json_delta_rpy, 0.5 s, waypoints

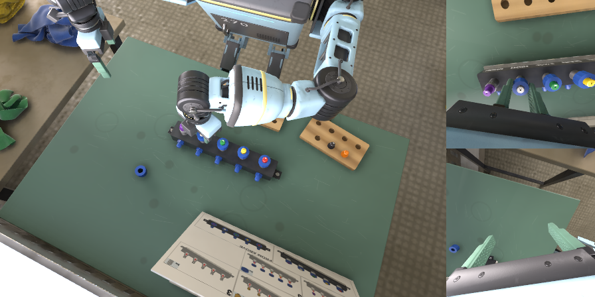R 421 -334 992, 0 0 -100, -93 -37 0, 110. L 538 -10 924, 0 0 -100, 42 91 0, 31. Base. Camera 819 155 1628, -34 -13 -93, -32 95 -1

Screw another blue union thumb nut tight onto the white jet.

{"right": {"position": {"x": 0.1, "y": 0.0, "z": -0.6}}, "left": {"position": {"x": 0.3, "y": -0.2, "z": 0.7}, "rotation": {"roll": 0.0, "pitch": 0.0, "yaw": -33.2}, "grip": 0.38}, "base": {"forward": -0.8, "left": 0.1, "turn_left": 0.0}}
